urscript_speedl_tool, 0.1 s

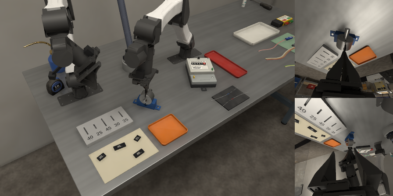R -191 549 638, 61 78 9, -19 4 98, 56. L 2 620 695, -6 98 -18, 94 -1 -35, 3. Camera 731, 1 70 71, 100 -1 0

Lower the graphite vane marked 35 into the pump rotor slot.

speedl(in_tool([0.000, 0.000, 0.000, 0.00, 0.00, 0.00]), a=5) # right
rq_move(65) # right
speedl(in_tool([0.003, 0.000, 0.013, 0.00, 0.03, 0.00]), a=5) # left
rq_move(255) # left
